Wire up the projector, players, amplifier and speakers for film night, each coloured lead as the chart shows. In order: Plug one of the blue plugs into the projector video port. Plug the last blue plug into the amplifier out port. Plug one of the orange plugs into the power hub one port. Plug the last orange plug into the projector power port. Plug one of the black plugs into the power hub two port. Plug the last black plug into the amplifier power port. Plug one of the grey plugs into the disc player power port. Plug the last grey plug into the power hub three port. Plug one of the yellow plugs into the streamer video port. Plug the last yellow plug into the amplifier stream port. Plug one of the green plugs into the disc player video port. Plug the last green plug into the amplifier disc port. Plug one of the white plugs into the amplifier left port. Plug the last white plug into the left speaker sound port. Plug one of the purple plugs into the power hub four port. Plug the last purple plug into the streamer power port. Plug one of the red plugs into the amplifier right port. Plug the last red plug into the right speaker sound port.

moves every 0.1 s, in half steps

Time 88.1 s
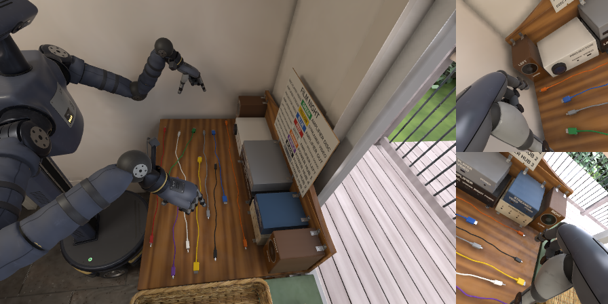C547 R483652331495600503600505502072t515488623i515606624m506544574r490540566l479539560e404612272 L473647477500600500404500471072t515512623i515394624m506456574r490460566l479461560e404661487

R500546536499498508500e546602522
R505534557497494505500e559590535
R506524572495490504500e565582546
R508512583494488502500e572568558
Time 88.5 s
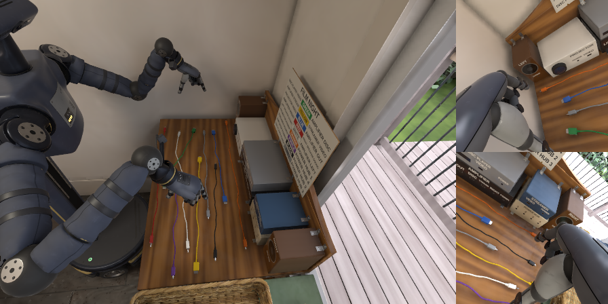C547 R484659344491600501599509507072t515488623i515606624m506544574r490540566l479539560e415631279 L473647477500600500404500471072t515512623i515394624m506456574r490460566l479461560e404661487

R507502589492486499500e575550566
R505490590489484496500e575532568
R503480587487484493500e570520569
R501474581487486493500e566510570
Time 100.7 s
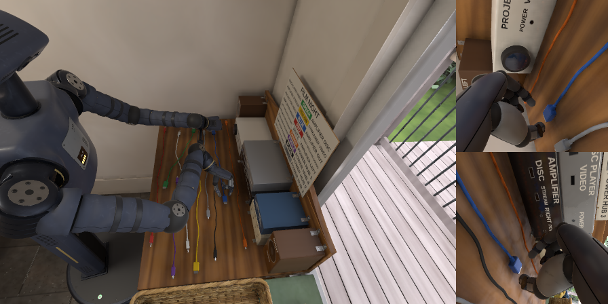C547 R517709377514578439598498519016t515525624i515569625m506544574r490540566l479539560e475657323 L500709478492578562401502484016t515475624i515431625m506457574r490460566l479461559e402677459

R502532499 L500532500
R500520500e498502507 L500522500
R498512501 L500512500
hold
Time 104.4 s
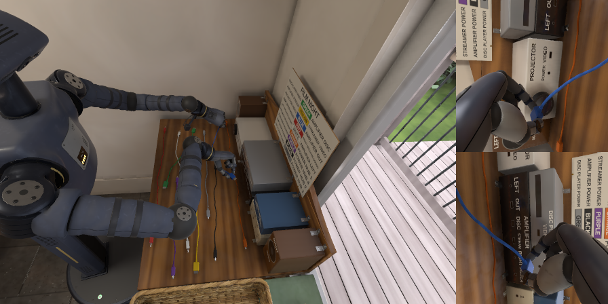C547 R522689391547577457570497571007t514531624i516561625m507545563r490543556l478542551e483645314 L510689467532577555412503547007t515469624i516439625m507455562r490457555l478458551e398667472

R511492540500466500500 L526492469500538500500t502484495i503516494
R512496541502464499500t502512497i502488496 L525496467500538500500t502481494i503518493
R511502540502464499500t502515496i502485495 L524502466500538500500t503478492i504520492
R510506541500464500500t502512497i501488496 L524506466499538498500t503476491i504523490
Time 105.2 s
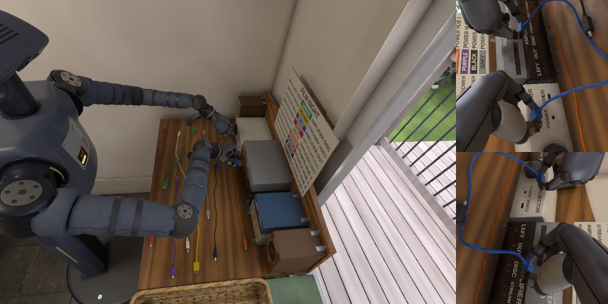C547 R527693409563576487524496597006t514532624i517561625m507545562r490543556l478542551e484641313 L521693453557577529451503587006t513468624i516439625m507455562r490457555l478458551e405659474

R502528529500464500500t504525490i504476489 L513526474500538500500t507476491i505524490
R500530526500464500500 L508530478500538500500t505478492i504521491
R496534521500464500500 L505534481499540498500t503481493i503518493
R494536518502466499500 L500538484500538500500t502489497i502510497
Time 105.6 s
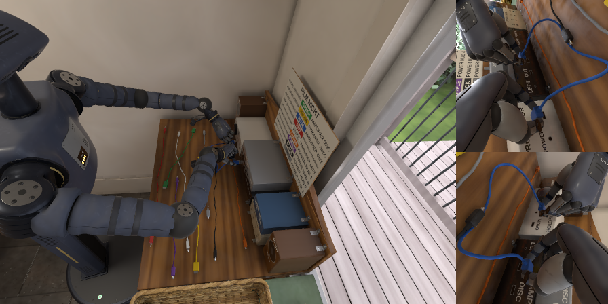C547 R527699415565576504498497600005t514532624i517561625m507545562r490543556l478542551e484641313 L523700448563576512477504597006t515468624i516439625m507455562r490457555l478458551e410660471

R490542510503474500500 L496544488500530500500t502490497
R489546506501482502500t504517494i501483493 L493544491500520500500
R504530505t504510497i500490496 L503530498t501489497
R517510505i500490497 L517510502
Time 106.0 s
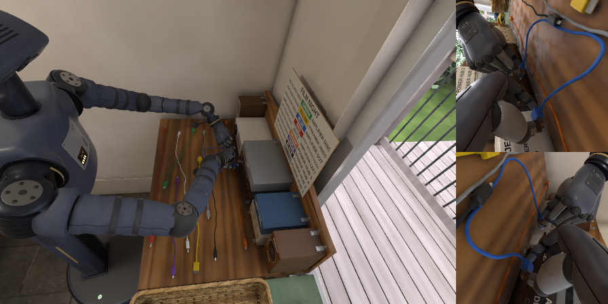C547 R527707417564576511487496599007t515531624i516561625m507545562r490543556l478542551e483643314 L523707446564576504489504599007t515469624i516439625m507455562r490457555l478458551e414663467

R514500502500500500500 L517500502
Rt501511497
L500498500502500499500
R500498500
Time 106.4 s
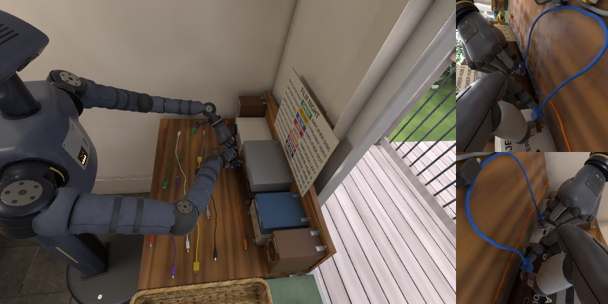C547 R528707417564576511487496599007t515531624i515561625m507545562r490543556l478542551e483642315 L524707446565576504490503599007t515469624i516439625m507455562r490457555l478458551e416662465

hold
hold
R506500501497500500500 L503498500
R510498503496500498500 L507498499
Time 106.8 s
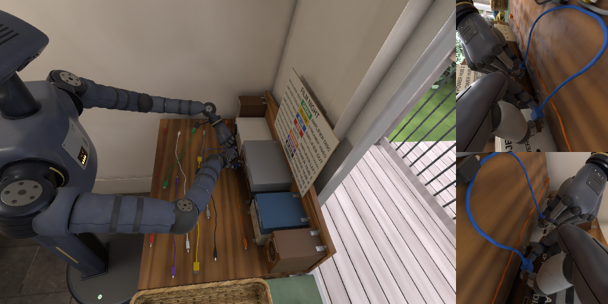C547 R529707417564576510487498599007t515531624i515561625m507545562r490543556l478542551e483642316 L525707446565576504489503599007t515469624i516439625m507455562r490457555l478458551e416662465

R511498504497500500500 L510498500
R510500503 L510498500
L506498501
hold
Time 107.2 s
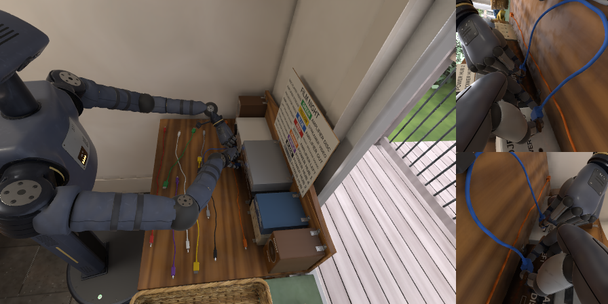C547 R531707418564576510487498599007t515531624i515561625m507545562r490543556l478542551e484640318 L527707446565576504490503599007t515469624i516439625m507455562r490457555l478458551e418662464

Rt500510497
hold
R500500500
hold
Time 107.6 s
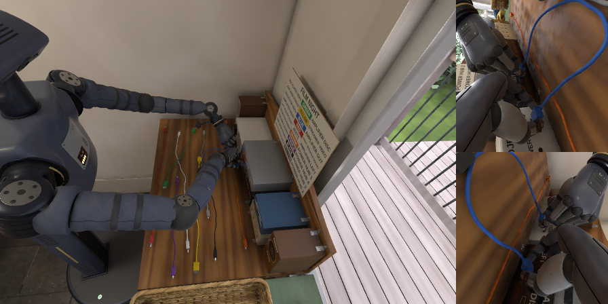C547 R530707418564576510487498599007t514531624i515561625m507545562r490543556l478542551e484640318 L526707446565576504489503599007t515469624i516439625m507455562r490457555l478458551e418662464

L503500500497500500500
R503502500 L506502501494500499500
R506502501 L507502499
R506502501 L507500499
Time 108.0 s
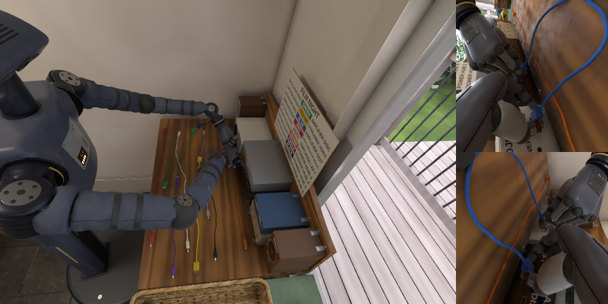C547 R531707418564576510487498599007t515531624i515561625m507545562r490543556l478542551e483640319 L528707446565576502489506599007t515469624i516439625m507455562r490457555l478458551e419662463

R509500498499500498500 L508498501
R515502496t500513496i502486495 L511500501
R516502498t500516495i503484494 L512502503t500488496i501512496
Rt500519494i503482493 Lt500485495i502514495
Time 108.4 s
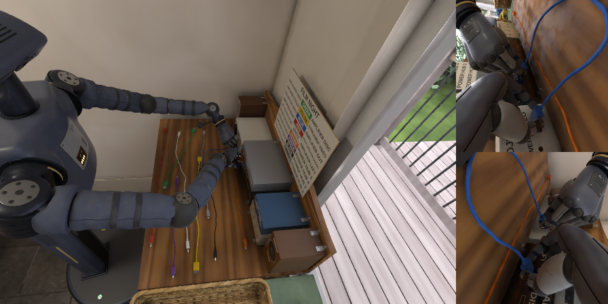C547 R532707418564576510486499599006t515531624i516560625m507545562r490543556l478542551e483640319 L528707447565576502490506599007t516469624i516439625m507455562r490457555l478458551e421661462

Rt501521493i504480492 Lt500482494i502517493
Rt501524491i504477490 Lt500480493i503519492
Rt501525491i504476490 Lt501478492i504522491
Lt501475490i504524490
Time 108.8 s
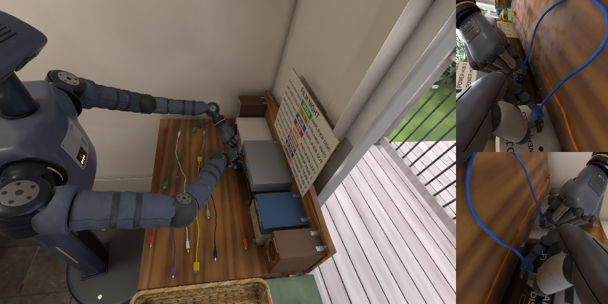C547 R532707418564576510486499599006t515531624i516560625m507545562r490543556l478542551e483640319 L529707447565576502490506599006t515469624i516440625m507455562r490457555l478458551e421661462

R512504498t502532486i505470485 Lt502467486i506530485
R515504496t502535484i506468483 L510502500t503466484i505532483
R518502496 L512502498i503532482
R521502494i506468483 L516500500
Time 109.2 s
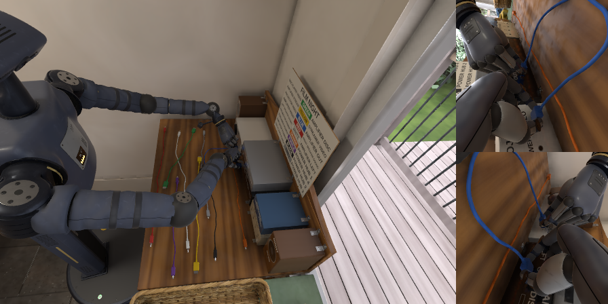C547 R532707418564576510486499599005t516532624i517560625m507545562r490543556l478542551e484639320 L529707447565576502490506599005t515468624i516440625m507455562r490457555l478458551e422661461

R522504495 L520502502
R525504496 L520504502
R527504496 L520502502
hold
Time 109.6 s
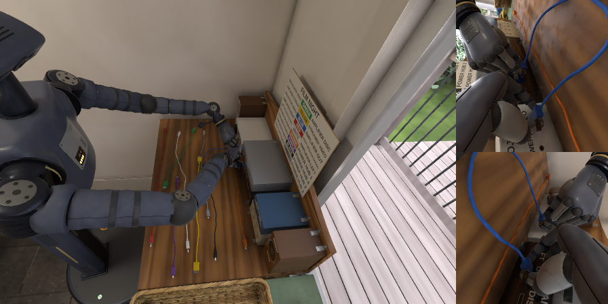C547 R533707418564576510486499599005t516532624i516560625m507545562r490543556l478542551e484639321 L529707447564576502490506599005t516468624i516440624m507455562r490457555l478458551e423660460

L518504503
Lt503466484
hold
L514502502t501482494i503518494
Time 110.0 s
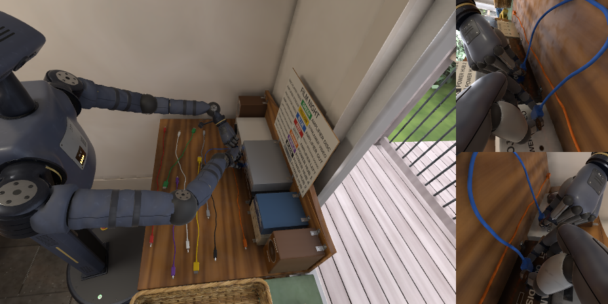C547 R534707418564576510486499599005t515532624i516560625m507545562r490543556l478542551e484638321 L529707447564577502490506599005t516468624i516440625m507455562r490457555l478458551e423660460

R519504495 L507502499t499500500i500501500
R519502495 L504504499t500501500i500499500
Lt499502500i499498500
L502504499t500503500i500497500
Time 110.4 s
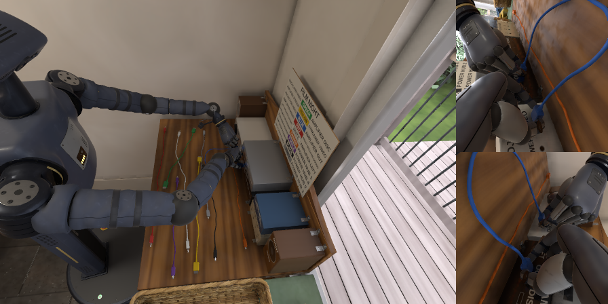C547 R534707418564576510486499599005t516532624i516560625m507545562r490543556l478542551e484638320 L530707446565576503490506599010t516471624i516437625m507455562r490457555l478458551e422661461

L490504497i500497500
R519502495 L479506499t500502499i500499499
L473506498
L479504499t499501500i499499500m500501505r500501502l500501501
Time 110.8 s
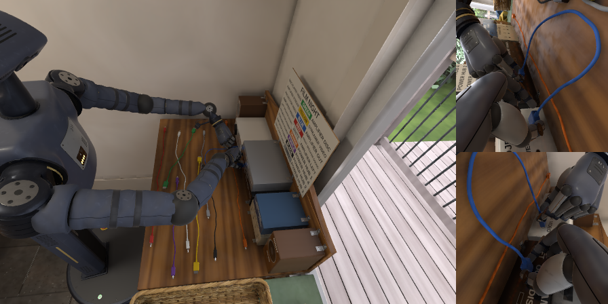C547 R534707418564576510486499599005t516532624i516560625m507545562r490543556l478542551e484638321 L525707446565576503489506599013t516473623i516436624m507455562r490457556l478458551e417663464

Lt499501501i499498501m500502507r500502506l501502505
Li499497501m500501509r500502504l500502504
Lr500501507l501501506
L504502499m500499504r500501505
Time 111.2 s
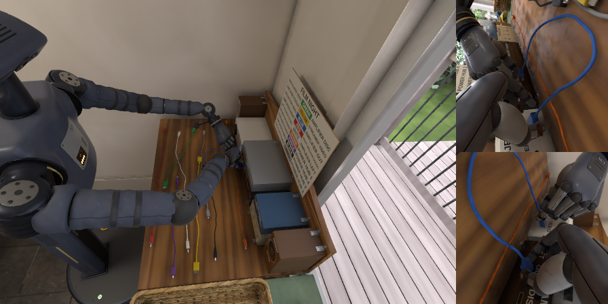C547 R534707418564576510486499599005t516532624i516560625m507545562r490543556l478542551e484638321 L524707446565576503489506599015t515474624i515432625m507457572r490459563l479460557e416663465

Lr500501505l501501504
Rt501534484 Lm500500502r500500502l500500502
L506506501r500500501l500500501
hold
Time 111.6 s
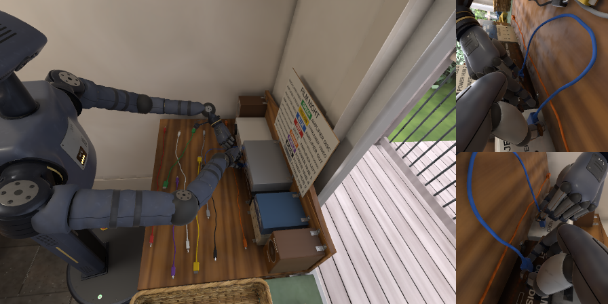C547 R534707418564576510486499599005t515532624i516560625m507545562r490543556l478542551e484638321 L524708446565576503489506599015t515474624i515432625m507457574r490460566l479461559e416663464

R519502495 L506504501
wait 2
Lt500496500i500504500
Lt500489500i501511500
Lt500491498i501509498m500500499r500500499l500500499
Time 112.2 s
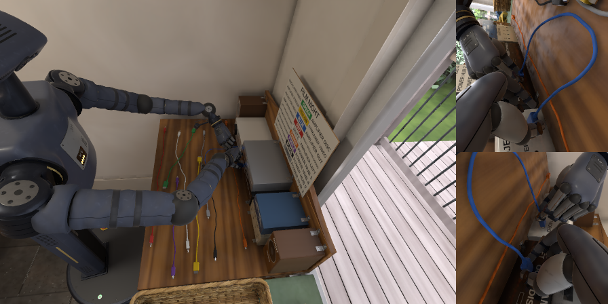C547 R534707418564576510486499599005t515532624i516560625m507545562r490543556l478542551e484638321 L524708446565576503489506599008t515470624i515436626m507457574r490460566l479461559e416663464

Lt500499500i500503500m499500500r499500500l501500500
Lt500498500i500502500r500500501
Lt500500501i500501501r500500501l500500501
Lt500497500i500503500
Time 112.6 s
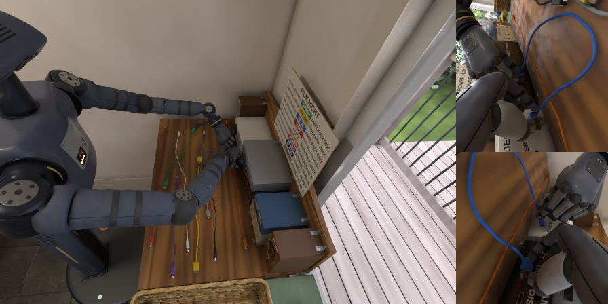C547 R534707418564576510486499599005t515532624i516560625m507545562r490543556l478542551e484638321 L524708446565576503489506599001t515465624i516442625m506457574r490460566l479461560e416663464

Rt500534484i506467482 Lt500493498i501508498r500500499l500500499
Lt502480492i504520491m500500498r500500497l500500497
Lt500499500i500501500m500499500r500500499l501500500
Lt501492498i500508497m500500499r500500499l500500499
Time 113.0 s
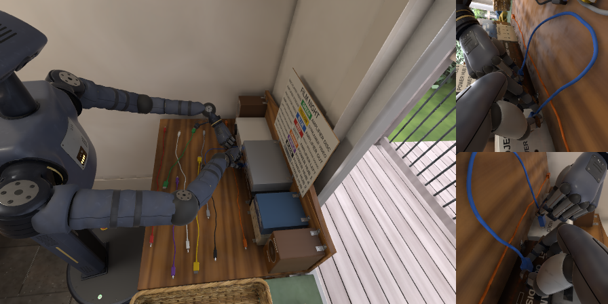C547 R534707418564576510486499599005t515532624i517560625m507545562r490543556l478542551e484638321 L524708446565576503489506599000t516463624i518445625m506456573r490460565l479461558e416663464

Lt501484494i500516493m501500497r500500497l500499498
Lt502481493i503519492l501500497
Lt502483494i503516493m500500497r500500497l501499498
Lt501485495i502513495m500500497r500500497l501499498
Lt501488496i502511496m500500497l500500498
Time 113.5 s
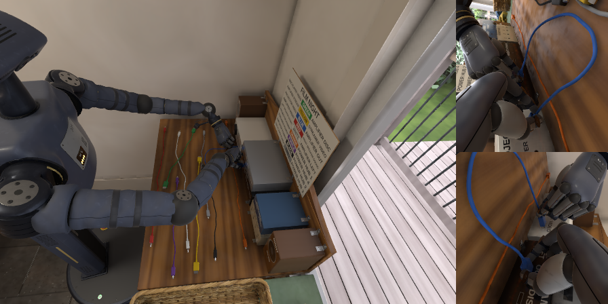C547 R534707418564576510486498599005t515532624i517560625m507545562r490543556l478542551e484638321 L524708446565576503489506599000t515463624i516447625m506456569r490460561l479460555e416663464

L502502499t501490497i502508497m500500497r500500497l500500498
L504502499t501493498i501506498m500500497r500499497l500500498
Lt500495499i500504499m500500497
L508502501t500496499i500503499m500499499r499498500l500499499
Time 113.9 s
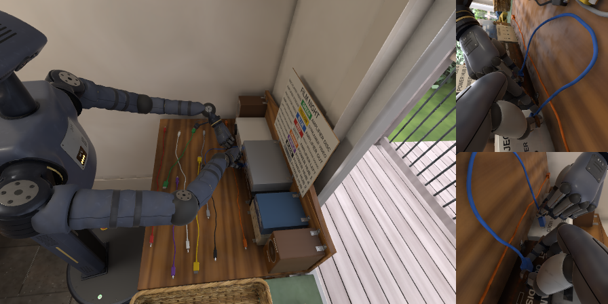C547 R534707418564576510486498599005t515532624i517560625m507545562r490543556l478542551e484638321 L524708446565576503489506599000t515463624i517446625m506456565r490459557l479460553e416663464

L511502501t500497499i500502499m500500501l500500501
L515500503m500500503r500500503l500500502
L518500503i500502500m500500504r500501503l501501503
Lm500500503r500501503
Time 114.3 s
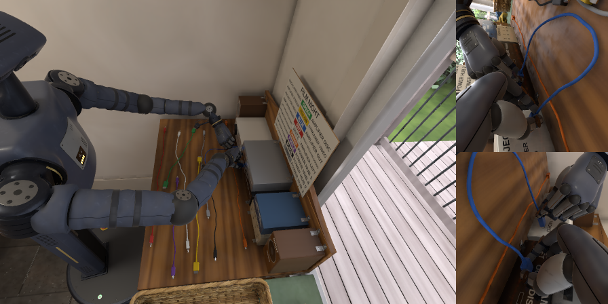C547 R534707418564576510486498599005t515532624i517560625m507545562r490543556l478542551e484638321 L525708446564577502490506599000t516463624i517446625m507456568r490459560l478460554e417663463

L517500505t499495499i500505499m500500501r500500501
Li500504499
Lt498497499i501503498
Li501503499
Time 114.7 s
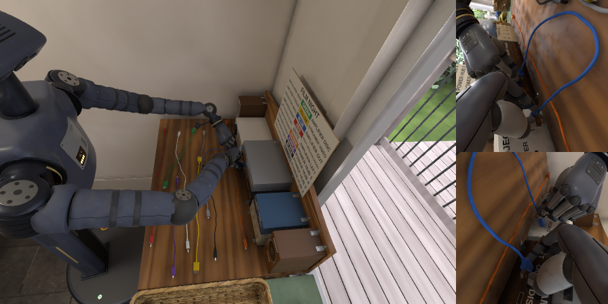C547 R534707418564576510486499599005t515532624i517560625m507545562r490543556l478542551e484638321 L525708446564576502490506599000t518463624i516445626m507456569r490459561l479460555e418663463

L518498503t497498500i500503499m500500501r500500501l500500501
L521496504t497498500m500500502
L524494504
L526496507i500503499r500501501l500500501
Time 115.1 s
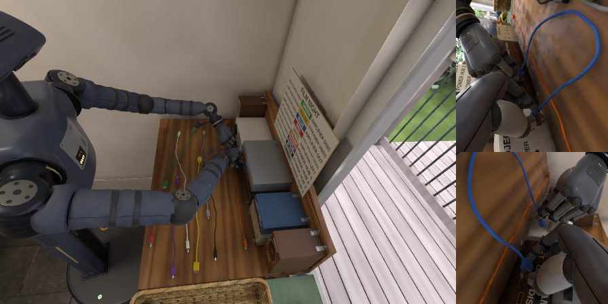C547 R534707418564576510486499599005t515532624i517560625m507545562r490543556l478542551e484638321 L526707446564577502490506599000t519462624i517444626m506456570r490459562l479460556e419662463

L526498507m500500501
Lt497499499r500500501
Lt496499500r500500501
Li500502500m500500501l501500501
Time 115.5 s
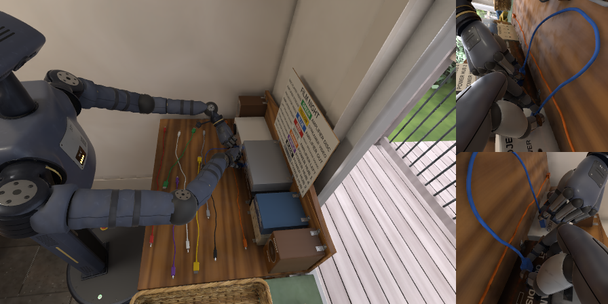C547 R534707418564576510486499599005t515532624i517560625m507545562r490543556l478542551e484638321 L526707447564577502490506599000t519463624i517445625m506456571r490459563l478460557e420662462

Lr500500501
Rt499534484
hold
hold
L524504501
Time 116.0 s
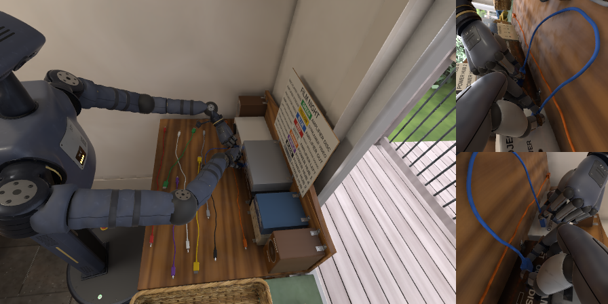C547 R534707418564576510486499599005t515532624i517560625m507545562r490543556l478542551e484638321 L526707447564577502490506599000t520463625i517446626m506456572r490459564l479460558e420662463

L524504501499500498500
hold
L525504503m500500501
hold
